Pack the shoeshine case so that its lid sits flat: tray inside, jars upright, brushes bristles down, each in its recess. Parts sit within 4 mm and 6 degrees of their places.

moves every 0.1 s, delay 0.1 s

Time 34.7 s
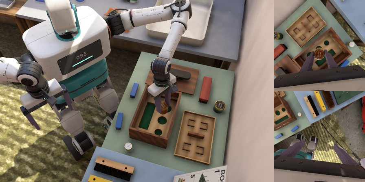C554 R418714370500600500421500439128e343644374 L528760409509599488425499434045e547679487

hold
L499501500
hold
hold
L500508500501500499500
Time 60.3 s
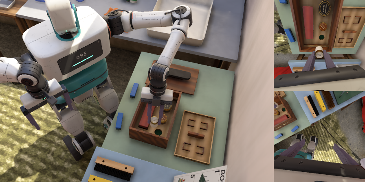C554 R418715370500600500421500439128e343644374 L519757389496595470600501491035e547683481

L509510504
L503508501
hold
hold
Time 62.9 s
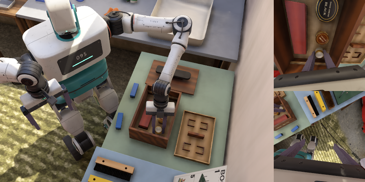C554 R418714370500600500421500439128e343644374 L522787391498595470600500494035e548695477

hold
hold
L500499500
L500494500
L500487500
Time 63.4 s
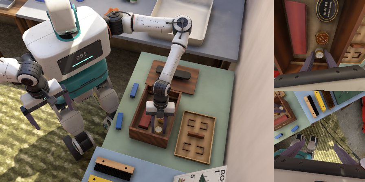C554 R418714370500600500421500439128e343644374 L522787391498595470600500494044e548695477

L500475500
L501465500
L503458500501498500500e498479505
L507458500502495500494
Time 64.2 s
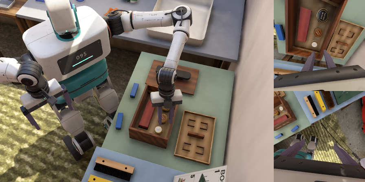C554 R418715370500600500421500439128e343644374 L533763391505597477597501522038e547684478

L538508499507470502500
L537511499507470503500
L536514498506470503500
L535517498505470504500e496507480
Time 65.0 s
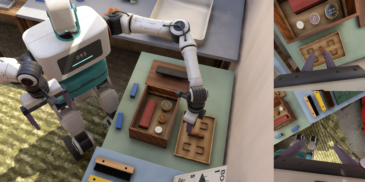C554 R418714370500600500421500439128e343644374 L562775390504600498548500588038e544690464

L518518498501485502500
L512516499500490502500
L507512499500494501500
L503508499
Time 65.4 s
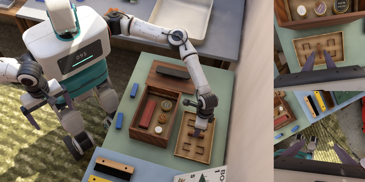C554 R418714370500600500421500439128e343644374 L568782389499600500529500596038e542697457

hold
L501501500
hold
hold
L500505500
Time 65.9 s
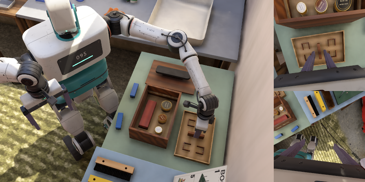C554 R418714370500600500421500439128e343644374 L569784389500600500528500596038e541698456

L500511500500500499500
L500514500
L500513500
L501511500
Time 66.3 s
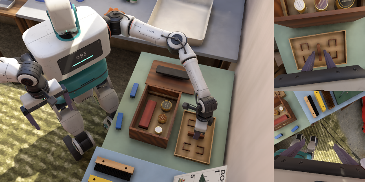C554 R418714370500600500421500439128e343644374 L569788389500600500528500596038e541700456

L501509500500500500462
L500507500
L500506500
hold
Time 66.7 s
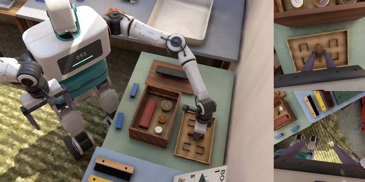C554 R418714370500600500421500439128e343644374 L569792389500600500528500596038e541702455

L500501500
hold
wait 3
L500495500
L500489500
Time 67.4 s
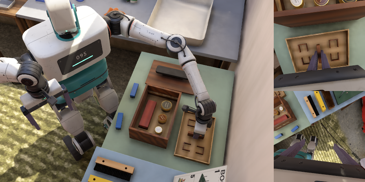C554 R418714370500600500421500439128e343644374 L569793389500600500528500596013e540703455

L500479500
L499470500
L497460501
L493453504
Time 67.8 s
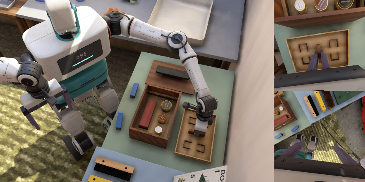C554 R418714370500600500421500439128e343644374 L569783389501600500528500596013e542696457

L484452508
L474455513e505471523
L465463518501501500500e504472526
L458471521501501501500e504479528
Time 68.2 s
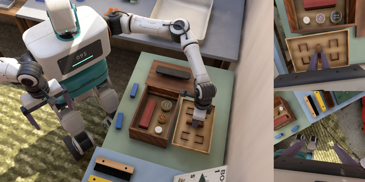C554 R418715370500600500421500439128e343644374 L561763393501600499528500596013e544684468

L454481523500501501500e503483526
L452489524500501501500e502487525
L451497525501501501500
L451503524501501502500
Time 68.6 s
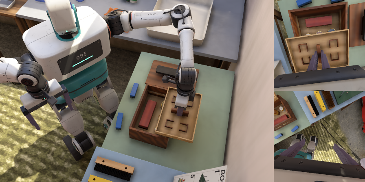C554 R418715370500600500421500439128e343644374 L543756402501600499530500596013e545678477

L456509521501501502500
L464513517
L474515512500501501500
L483516508
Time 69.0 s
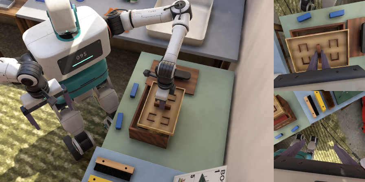C554 R418714370500600500421500439128e343644374 L525759411500600500531500595013e546678482

L491513504
L497509502
hold
hold
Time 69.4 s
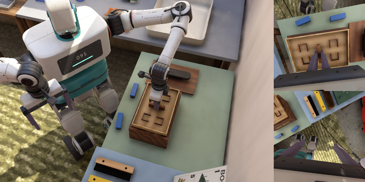C554 R418714370500600500421500439128e343644374 L520764413500600500531500595013e546680482

hold
L500504500
L500508500
L500511500
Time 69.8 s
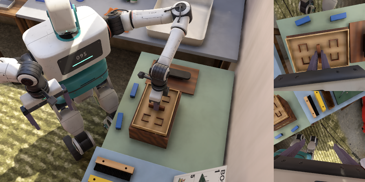C554 R418714370500600500421500439128e343644374 L520766413500600500531500595013e546681481

L500511500
L500514500500500499500
L500517500
L500517500
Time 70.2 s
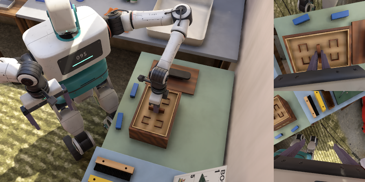C554 R418714370500600500421500439128e343644374 L520773413501600500531500595013e547684480

L500514500
L500510500e500500498
L500506500
hold
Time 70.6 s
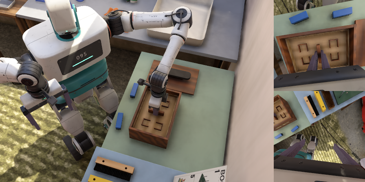C554 R418714370500600500421500439128e343644374 L520778413501600500531500595013e547685479

L500501500
hold
hold
L500502500500500500515
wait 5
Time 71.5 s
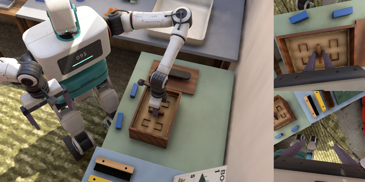C554 R418715370500600500421500439128e343644374 L520778413500600500531500595028e547685478

L500496500
L500492500
L500483500
L499473500500501500500
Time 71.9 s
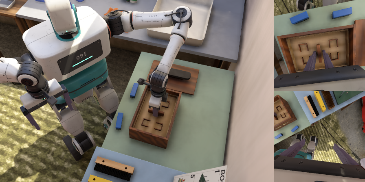C554 R418714370500600500421500439128e343644374 L520776413501600500531500595028e547684479

L493471500500506500524
L485476499500513500500
L477483498501520500500
L469487497501525500500
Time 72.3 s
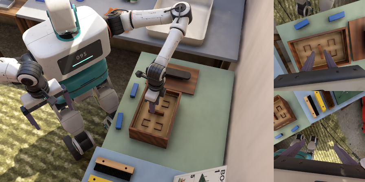C554 R418714370500600500421500439128e343644374 L514764413501600500548500588052e546679479

L465491497500528500500
L464495497500529501500e493493480
L464499497500530501500
L464502496500530501500
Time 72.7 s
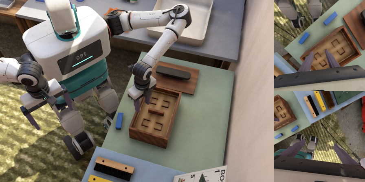C554 R418715370500600500421500439128e343644374 L501761411501600500577500564052e544677472

L464507497500530501500
L465511497500529500500
L465517497500528500500
L466525498500528501500
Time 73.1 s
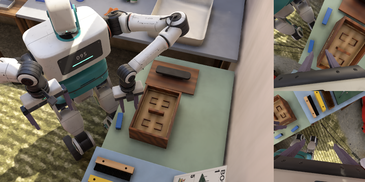C554 R418714370500600500421500439128e343644374 L485765410501600500597499524052e540677460

L472531498500524501500e488514471
L480533498500517500500
L487530499500510500500
L494525500500505501500
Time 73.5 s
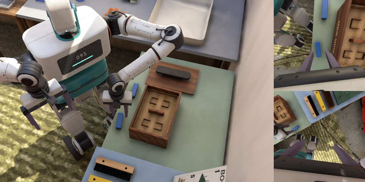C554 R418715370500600500421500439128e343644374 L474780409501600501600499491052e533685446

L498518500
L499511500
L500506500499500500500
hold
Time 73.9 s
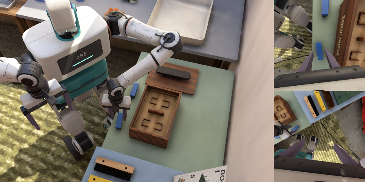C554 R418714370500600500421500439128e343644374 L473785409500600500599500489052e533689444

hold
hold
L500509499
L500517499
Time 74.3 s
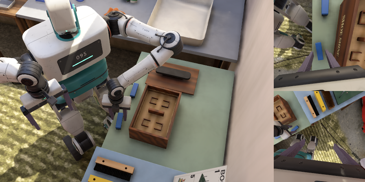C554 R418714370500600500421500439128e343644374 L473787409500600500599500489052e533690444

L500515500
L501510500500500499460
L500507500500500499460
L500506500500500500460
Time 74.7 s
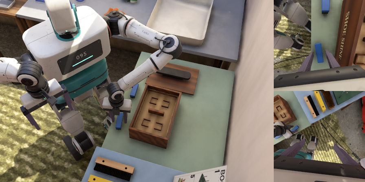C554 R418714370500600500421500439128e343644374 L473792409501600500599499489052e533693443

hold
L500501500500500500460
L500500500500500500473
hold
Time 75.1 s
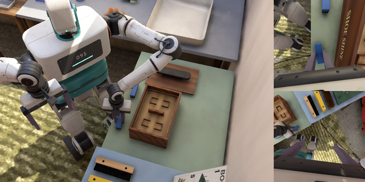C554 R418714370500600500421500439128e343644374 L473793409500600500599500489027e533694443

hold
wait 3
L500494500
L500487500500501500500
L502476501500503500500
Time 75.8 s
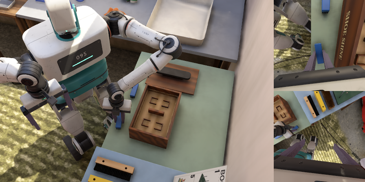C554 R418714370500600500421500439128e343644374 L474791409500600500599500489027e533693443

L506466502500506500500e506476513
L513458505500512500500e510473522
L521455508500519500500e513474531
L526459510501525500500
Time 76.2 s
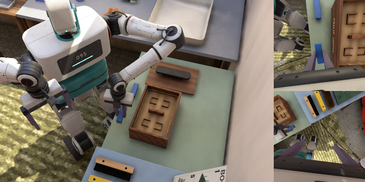C554 R418714370500600500421500439128e343644374 L479773411500600499596500471027e537682453

L529466511501529500500
L530473512501530500500
L531479512501530499500
L531483512500531499500
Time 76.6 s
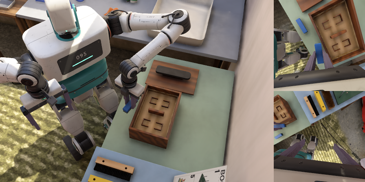C554 R418715370500600500421500439128e343644374 L490761416500600500578500437027e542678466

L531486512500531500500
L531489512500531500500
L531492512501531499500e504502529
L531496512501531499500
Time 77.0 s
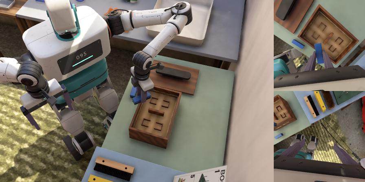C554 R418714370500600500421500439128e343644374 L504756421499600499542500409027e546680481

L530498512500530499500
L530501512500530500500
L529505511500529499500
L525509509500525499500
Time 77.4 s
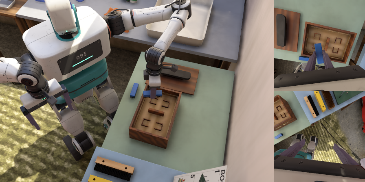C554 R418714370500600500421500439128e343644374 L517755426499600499498499400027e548684494

L520512508501520499500
L514515506501514500500
L509515503500509500500
L504512501
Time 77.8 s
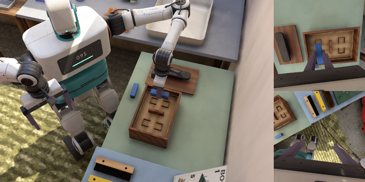C554 R418714370500600500421500439128e343644374 L525761429500600500472500404027e548688500

L501508500
L500504500500501500500
hold
hold
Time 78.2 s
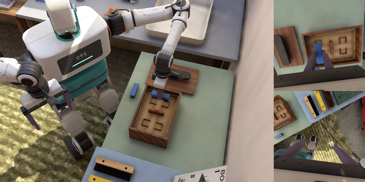C554 R418714370500600500421500439128e343644374 L525764429500600500469500405027e548690501

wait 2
L500501500499500500500
L500503500498500500500
L500509500
L500515499e500500498
